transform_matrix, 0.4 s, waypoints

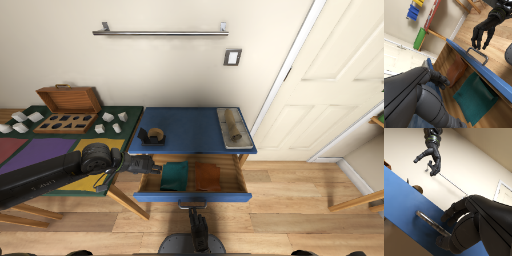R 249 -3 732, 91 16 -37, 37 6 93, 25, tips 12 20 104, 22 57 106, 4 59 105, -8 34 54, -18 34 49. L 365 175 892, 31 0 -95, -1 100 0, 70, tips 12 2 105, 19 -80 106, 5 -81 106, -8 -34 55, -18 -33 50. Base. Head 0 46. Camera 132 1 1384, 69 0 -72, 0 -100 0
right matrix: -0.171 0.366 0.915 0.249 0.985 0.064 0.158 -0.003 0.000 0.928 -0.372 0.732; gripper: 0.025; thumb: 0.012 0.020 0.104; index: 0.022 0.057 0.106; middle: 0.004 0.059 0.105; ring: -0.008 0.034 0.054; little: -0.018 0.034 0.049
left matrix: -0.952 -0.009 0.307 0.365 -0.009 1.000 0.000 0.175 -0.307 -0.003 -0.952 0.892; gripper: 0.070; thumb: 0.012 0.002 0.105; index: 0.019 -0.080 0.106; middle: 0.005 -0.081 0.106; ring: -0.008 -0.034 0.055; little: -0.018 -0.033 0.050
base: 0.000 0.000 0.000
head: -0.001 0.803

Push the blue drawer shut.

right matrix: -0.171 0.369 0.914 0.270 0.985 0.064 0.158 -0.004 0.000 0.927 -0.374 0.730; gripper: 0.027; thumb: 0.013 0.020 0.104; index: 0.020 0.059 0.105; middle: 0.006 0.058 0.105; ring: -0.008 0.034 0.055; little: -0.018 0.033 0.050
left matrix: -0.952 -0.009 0.307 0.365 -0.009 1.000 0.001 0.175 -0.307 -0.002 -0.952 0.892; index: 0.019 -0.081 0.105; middle: 0.005 -0.080 0.106
